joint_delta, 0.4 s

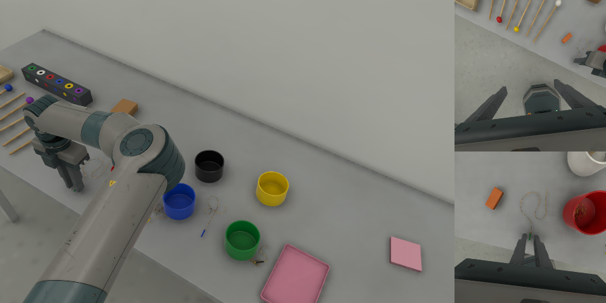R joints 104 30 -113 90 102 -74 82, 663 -177 822, 0 0 -100, -45 -89 0, 20. L joints 113 20 -94 81 -70 97 -119, 644 80 1037, 0 0 -100, 0 -100 0, 128. Torso joints 573. Camera 54 -502 1630, 67 -10 -74, -7 -100 7

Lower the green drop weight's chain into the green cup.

R496499492502495513502500 L501500500499501501499500 T499
